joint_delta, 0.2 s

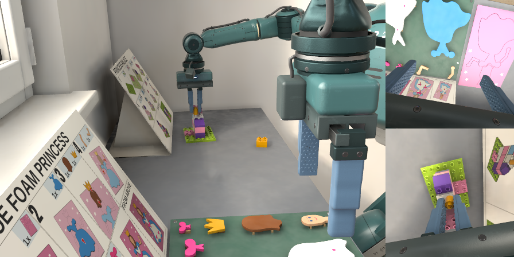R joints 110 75 -119 82 96 -81 88, 442 -516 97, 0 -1 -100, 99 13 0, 15. L joints 24 115 -6 124 120 -93 29, 287 383 269, 0 0 -100, 0 100 0, 110. Torso joints 262. Base. Camera 396 748 461, 4 -95 -32, -100 -3 -4

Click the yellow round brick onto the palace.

R497500500500500503500485
